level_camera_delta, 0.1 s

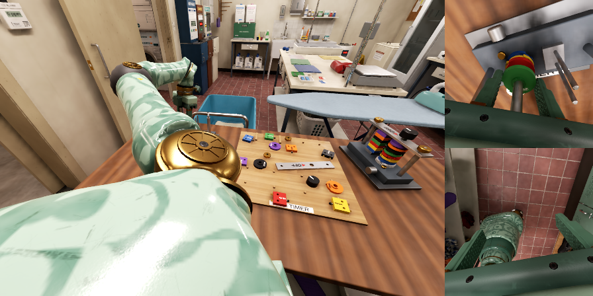R 388 299 -323, 0 100 0, 12 0 -99, 110. L -171 368 655, -14 98 -15, 72 0 -69, 50. Base. Head 83 38. Camera 474, 0 62 78, 100 0 0

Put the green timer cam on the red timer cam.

R500500500 L500500500500500500515 B500500500 E500500
